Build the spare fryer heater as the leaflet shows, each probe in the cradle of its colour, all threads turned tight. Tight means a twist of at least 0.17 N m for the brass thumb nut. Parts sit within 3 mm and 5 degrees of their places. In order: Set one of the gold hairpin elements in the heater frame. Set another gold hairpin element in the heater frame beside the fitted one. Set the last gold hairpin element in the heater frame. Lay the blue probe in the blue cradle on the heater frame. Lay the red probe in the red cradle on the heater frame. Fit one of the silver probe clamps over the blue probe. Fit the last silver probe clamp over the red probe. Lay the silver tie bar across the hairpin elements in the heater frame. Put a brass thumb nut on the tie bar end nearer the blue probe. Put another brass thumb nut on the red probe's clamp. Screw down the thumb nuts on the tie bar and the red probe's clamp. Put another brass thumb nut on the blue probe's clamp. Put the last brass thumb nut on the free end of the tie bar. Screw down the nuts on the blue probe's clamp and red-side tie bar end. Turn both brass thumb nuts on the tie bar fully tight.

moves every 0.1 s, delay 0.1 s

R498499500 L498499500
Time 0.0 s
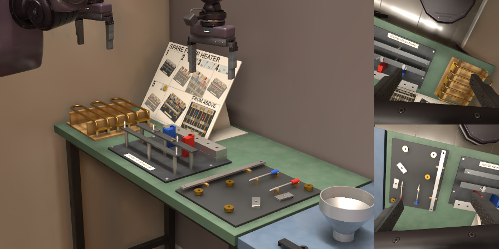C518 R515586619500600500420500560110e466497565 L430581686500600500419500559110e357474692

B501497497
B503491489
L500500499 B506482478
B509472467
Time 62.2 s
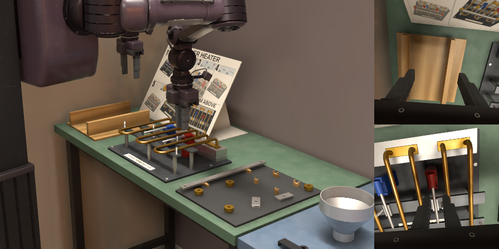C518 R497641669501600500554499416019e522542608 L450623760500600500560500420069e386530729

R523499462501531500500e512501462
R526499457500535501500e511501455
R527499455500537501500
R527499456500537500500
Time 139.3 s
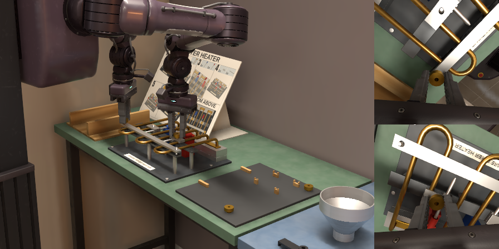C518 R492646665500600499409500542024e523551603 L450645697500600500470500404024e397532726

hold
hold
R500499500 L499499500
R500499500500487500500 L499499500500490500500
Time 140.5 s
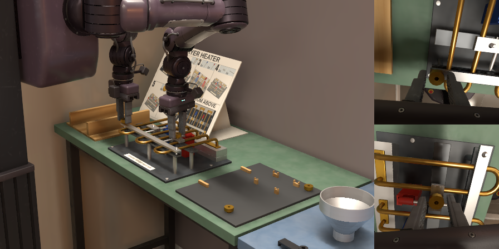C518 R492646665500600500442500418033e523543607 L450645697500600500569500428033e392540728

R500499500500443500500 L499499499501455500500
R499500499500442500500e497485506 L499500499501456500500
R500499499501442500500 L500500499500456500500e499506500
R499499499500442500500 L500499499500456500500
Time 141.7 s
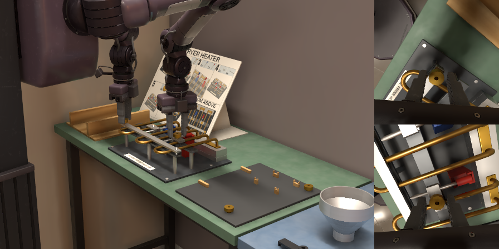C518 R492645665500600500588500548033e519529613 L450645697500600500530500595033e389549728

R499499499500442500500e499502502 L500499499500456500500
R500499499500443500500 L500499499500455500500e501504499
R500500499500443500500 L499500499500455500500
R499499500500455500500 L499499499500466500500
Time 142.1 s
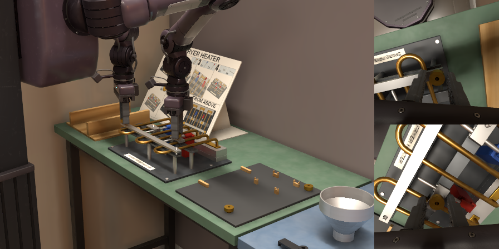C518 R492646665500600500518500598033e519528613 L450645697500600500463500593033e389550728

R499499499500479500500 L499500499500484500500
hold
hold
hold
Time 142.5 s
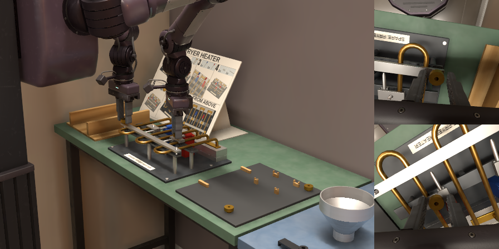C518 R492645665500600500477500597033e517525615 L450645697500600500436500577033e388552728

R500499499500500500500 L499499499
R499499499500500500467 L499499499500500500467
hold
hold
hold
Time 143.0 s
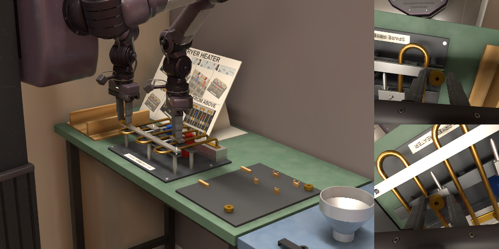C518 R492645665500600500477500597033e517525615 L450645697500600500436500577032e388552728

hold
hold
R500500500500504500500 L500499499500504500500
R500500500500525500500 L500499499500519500500
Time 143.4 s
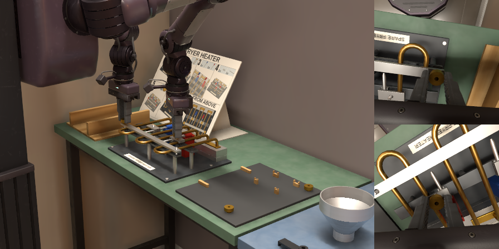C518 R492645665500600500477500597024e517525615 L450645697500600500436500577024e388552728

R500500500500547500500 L500499499500536500500e505493500
R500500499500556500500 L500499499500543500500
R500500499500558500500 L500499499500544500500
R500500499500558500500 L500499499500545500500e505491500
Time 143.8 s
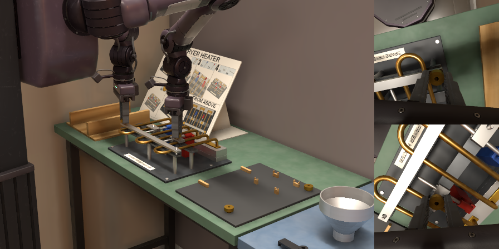C518 R492645665500600500536500593024e520530612 L450645697500600500477500597024e389549728

R500500499500558500500 L500499499500545500500
R500500499500558500500 L500499499500544500500
R499500499500557500500e503513495 L500499499500544500500e506491499
R499500499500558500500 L500499499500544500500
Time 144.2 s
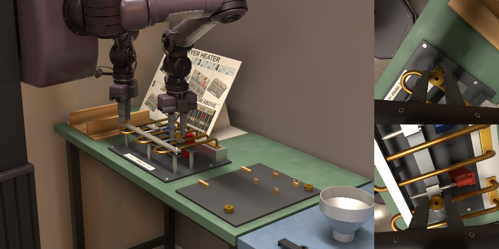C518 R492645665500600500596500530024e522538608 L450645697500600500544500590024e390546728

R499500499500558500500 L500499499500544500500
R499499498500558500500 L500499499500545500500e506489499
R499499498500558500500 L500499499500545500500
R499499499500558500500e500511498 L500499499500544500500
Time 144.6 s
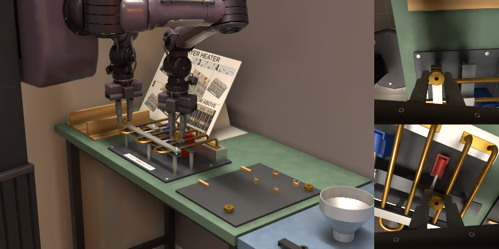C518 R493645665500600500583500444024e523544606 L450645697500600500591500541024e392541728

R499499499500558500500 L500499499500544500500
R498499499500557500500 L500499499500545500500e506490498
R498499499500558500500 L500499499500545500500
R498499499500558500500e499502501 L500499499500544500500e507488497
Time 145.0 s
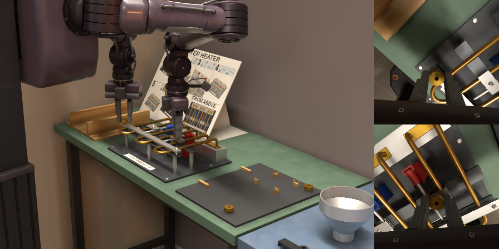C518 R493645665501600500508500400024e523549604 L450645697500600500596500473024e394537728

R498499499500558500500e499500502 L500499499500544500500
R498499499500558501500e499498503 L500499499500544500500
R499499500501558501500e500499501 L500499499500544500500e503501499
R499499500500558500500e499499503 L500499499500545500500
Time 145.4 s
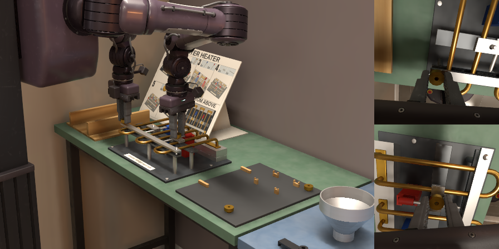C518 R493646664500600499427500431024e523550604 L450645697500600500558500418024e397532726

R500499499500558500500e499500502 L500499499500544500500e500503500
R499499499500558500500e500501500 L500499499500544500500
R499499499500555500500e500499501 L500499499500541500500e501501500
R499499499500535500500 L500499499500526500500
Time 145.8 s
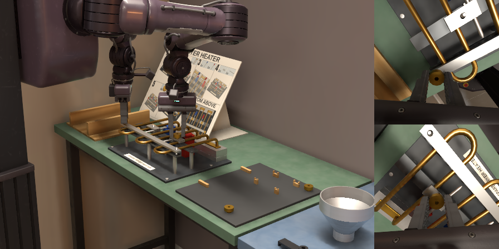C518 R492645665500600500401500513025e523550604 L450645697500600500493500400024e397532726

hold
hold
hold
R499500499500514500500
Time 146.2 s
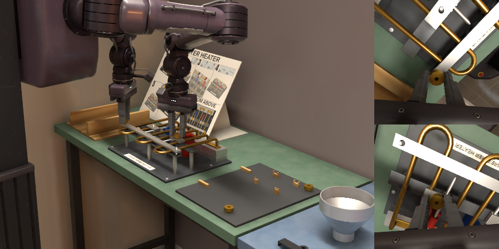C518 R492645665500600499409500542023e523550604 L450645697500600500470500405024e397532726

R499500499500526500500
R499499499500519501500
hold
hold
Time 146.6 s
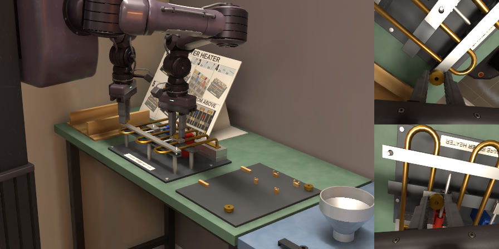C518 R492645665500600499422500562024e523552603 L450645697500600500470500405024e397532726

R499499499501501500514 L500499499499500500514
hold
hold
R499499499500500500500 L500499499500499499500
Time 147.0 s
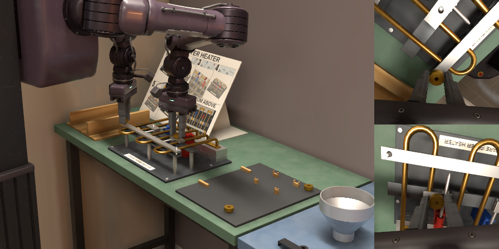C518 R492645665500600500422500563024e523552603 L450645697500600500470500405024e397532726

hold
hold
R500500499
hold
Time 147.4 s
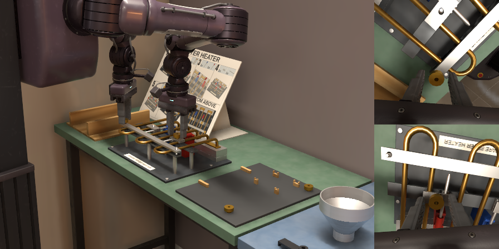C518 R492645665500600500422500563038e523552603 L450645697501600500470500405038e397532726

R499498499 L499498499
R499487499e501491501 L499493499
R501478497500497500500e502479502 L499487500
R506484483500484500500e506477489 L499480499
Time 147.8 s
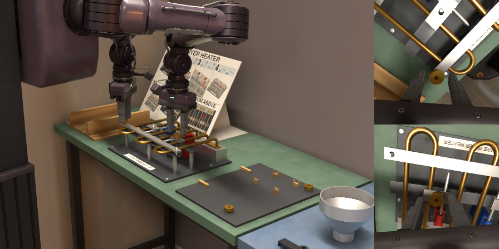C518 R493642665500600500422500562038e524550603 L450643697500600500470500404038e396531727

R512493468500470500500e509484474 L499475500
R515498460500461500500e510488464 L502478505500497500500
R517499456500457500500e508489460 L504484512500493501500
R518499456500456500500 L506491521500489501500
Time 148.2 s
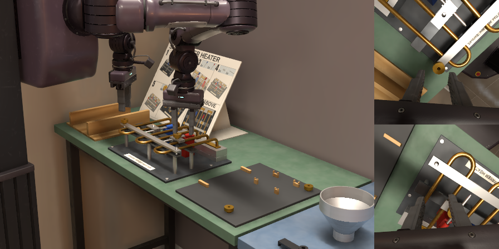C518 R498639650500600500402500519038e527542592 L450634699500600500474500404038e393526727

R518500456500456500500 L507497527500487500500
R517500456500456500500 L507500530500486500500
R517499457500456499500 L508500530500485500500
R517499456500456499500 L508499530501485500500
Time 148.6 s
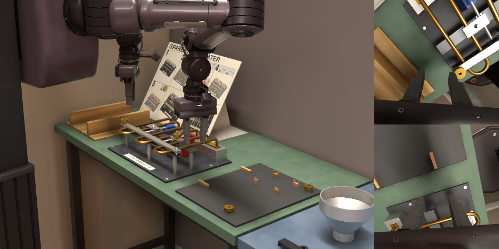C518 R506639631500600500412500453038e528539570 L454633712500600499494499400038e391526727

R517500456499456499500 L508499531501485500500
R517500456499456500500 L508500530500485500500
R517499457500456500500 L508500531500485500500
R517499456500455499500 L508499531501485499500
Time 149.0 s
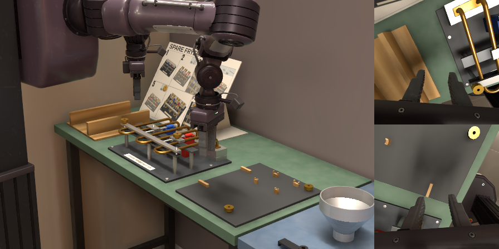C518 R514639611500600500461500408038e522539547 L459633725500600499518500402038e392528727

R517499456500456499500 L508499530501486499500
R515499458500458500500 L508500530500485500500
R514501461499460500500 L508500531500485500500
R513505467499465499500 L507500529500487500500
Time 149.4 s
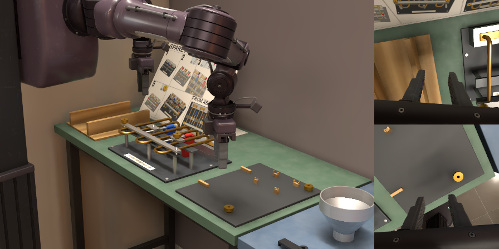C518 R521639592500600501525501403038e508542526 L463633739500600500540500408038e396531727

R511511474500472499500 L506500525500488500500
R506523482500482500500 L505499521501490500500
R502532490500490500500 L504499517501492499500
R501529496500495499500 L503499513500494499500
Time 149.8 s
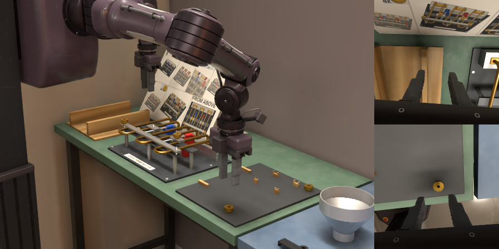C518 R525647582500600500558501419038e501543520 L466633750500600500555500417038e401534725

R499521499 L501499509500496500500
R498510500 L499500504
L498500500501499500500
L498499499
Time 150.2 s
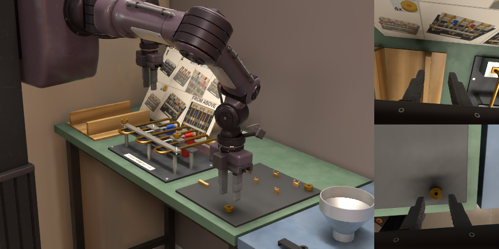C518 R526655581500600500560500420038e505543523 L467633753500600500559500420038e404535724

hold
hold
hold
R499499501
R499499502
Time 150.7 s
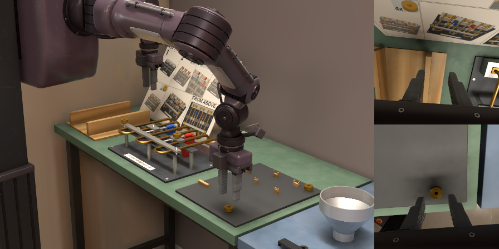C518 R526655581500600500560500420038e504543523 L467633753500600500560500420038e404535724

hold
hold
hold
R499506499
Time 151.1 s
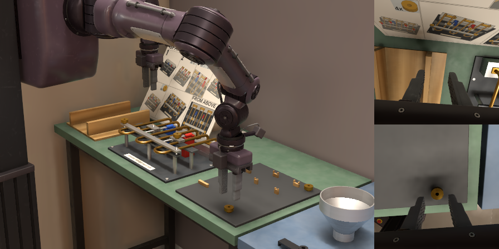C518 R526655582500600500560500420038e505543524 L467633753500600500560500420038e404535724

R499513499
R498516499
R498516499
R499514500
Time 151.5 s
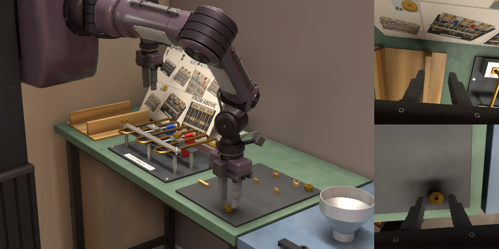C518 R526661581500600500560500420038e507543526 L467633753500600500560500420038e404535724

R499511499
R498505500
hold
hold
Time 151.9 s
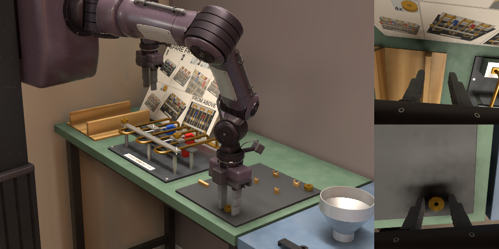C518 R526665581500600500560500420038e510543529 L467633753500600500560500420038e404535724

hold
R499499500500500500462
hold
hold
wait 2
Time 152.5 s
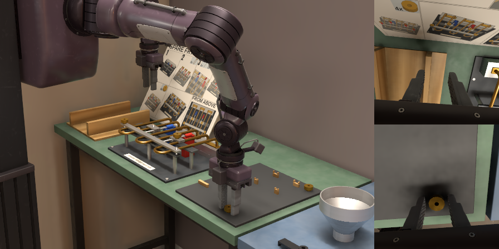C518 R526665581500600500560500420028e510543529 L467633753500600500560500420038e404535724

hold
R499492500
R499479500
R499465499
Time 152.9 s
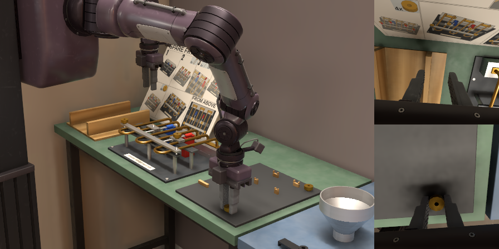C518 R526664581500600500560500420023e509543528 L467633753500600500560500420038e404535724

R498455499e485495484
R496454504500497500500
R493459511499491500500
R489471522499484500500
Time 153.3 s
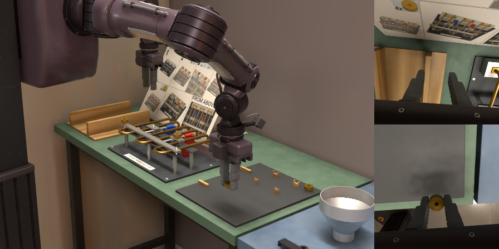C518 R525646582501600501562500421023e501541520 L467632753500600500560500420038e404535724

R483486533500476501500
R479496541500470501500
R477499546500466500500
R475499548500464500500
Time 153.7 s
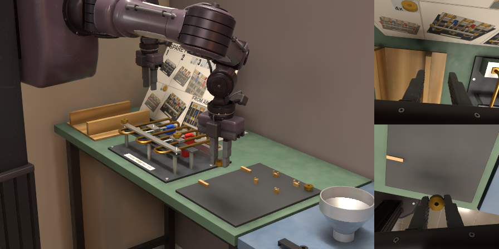C518 R519639596500600500585500447023e509541528 L467633753500600500560500420038e404535724

R474499548500464500500e532503554
R474499547500464500500e528501557
R475499547501464500500e522499558
R475499548501464500500
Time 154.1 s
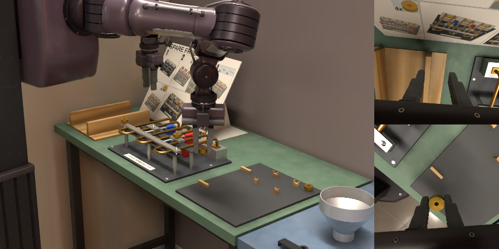C518 R509639617500600500600500501023e523543550 L467633753500600500560500420038e404535724

R475499548500464500500
R475499547500464500500
R475499548501464500500
R475499548501464500500
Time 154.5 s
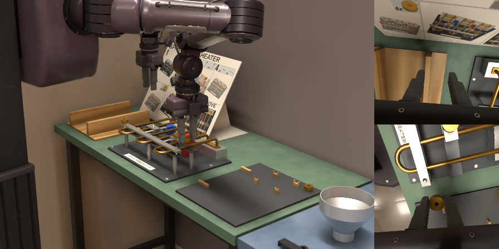C518 R498639639500600500584500554023e528543577 L467633753500600500560500420038e404535724

R475499547500465500500
R476498547501464500500e484495557
R476498547501464500500
R476499547501464500500
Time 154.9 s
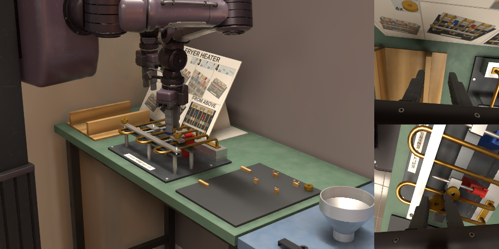C518 R488639661500600500542500591023e524542603 L467633753500600500560500420038e404535724

R475499547501464500500
R477499544500466500500e469488546
R480500538500470500500e468484540
R486503528501477500500e475495527
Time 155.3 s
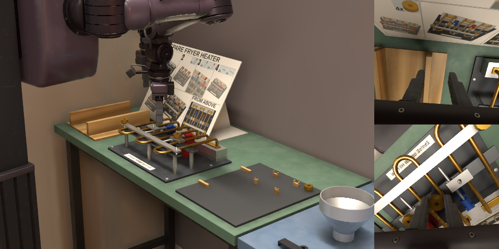C518 R477639682499600499488501599023e512539625 L467633753500600500560500420038e403535724

R492510515501487500500
R497512505501495500500
hold
hold
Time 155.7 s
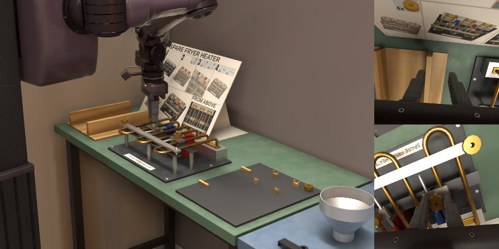C518 R473642691500600500466500594023e505539633 L467633753500600500560500420038e404535724

R499499498500500500500
hold
R500501499
R500504498
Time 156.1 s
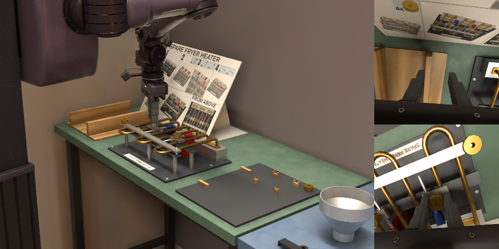C518 R473643691500600500465500594023e505539633 L467633753500600500560500420038e404535724

R500505497
R500504498
R500503499
R500503499
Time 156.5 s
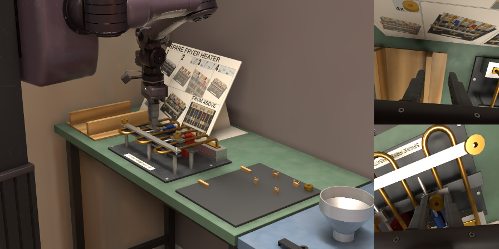C518 R473645691500600500466500594023e505540633 L467633753500600500560500420038e404535724

R500503499500513500500
R500501499500537500500
R500501499500553500500
R500501499500558500500
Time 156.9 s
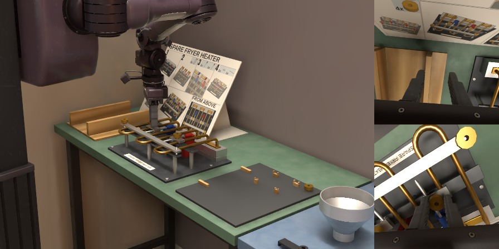C518 R473645691500600500491500600023e505543633 L467633753500600500560500420038e404535724

R499501499501559500500
R499501499501559500500
R499501499500559500500e500509498
R499501499500559500500e499505500
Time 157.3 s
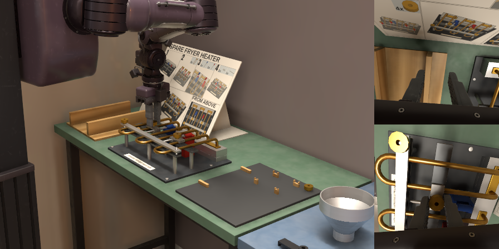C518 R473645690500600500572500570023e506550630 L467633753500600500560500420038e404535724

R499501499500558500500e500501499
R499501499501559500500e499501501
R499501499500559500500e499502500
R499501499500559501500e498502502
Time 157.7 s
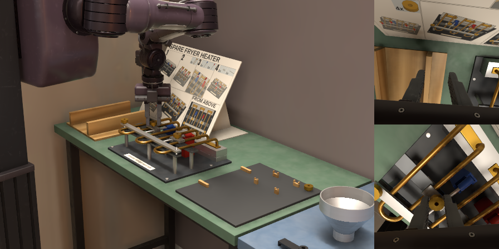C518 R473646690500600500599500487023e507551630 L467633753500600500560500420038e404535724

R499501499500558500500e497501503
R499501499500558500500e498500502
R499500499500559500500e498501502
R499500499500559500500e498504501
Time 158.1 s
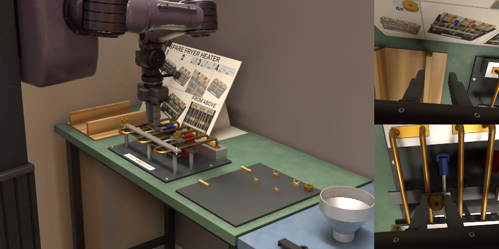C518 R473646690500600500552500415023e506551630 L467633753500600500560500420038e404535724

R499500499501558500500e499500501
R499500499500558500500e498498502
R499500500500558500500e498502501
R499500500500558500500e498502501
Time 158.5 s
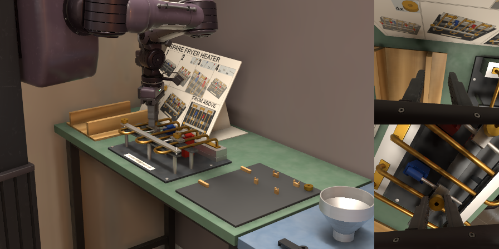C518 R473646691501600500455500411023e506551631 L467633753500600500560500420038e403535724

R499500500500558500500e498502501
R499500500501558500500e499499501
R499500500501558500500e500498500
R500500499500558500500e499501501
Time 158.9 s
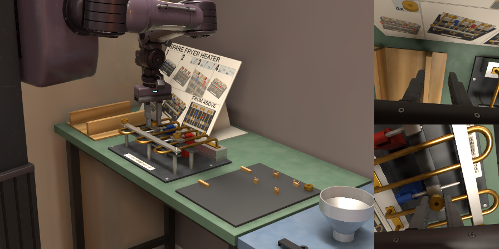C518 R473646691501600499405500469023e506551631 L467633753500600500560500420038e404535724

R500500499500544500500
R500500499500521500500
hold
hold
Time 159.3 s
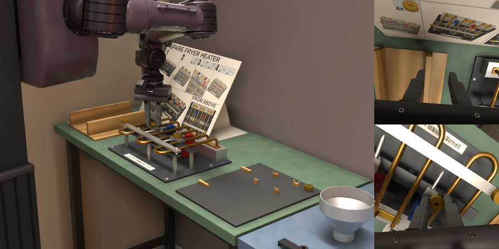C518 R473646691500600499405500531023e506552630 L467633753500600500560500420038e403535724

R499500499500499500515
hold
hold
hold
hold
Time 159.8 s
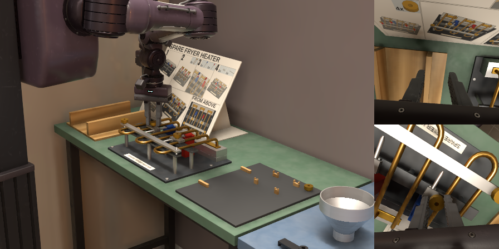C518 R473646691500600499405500531029e506552630 L467633753500600500560500420038e403535724

R500500499
R500497499
R500487498e501487501
R503478496501499500500e505478499
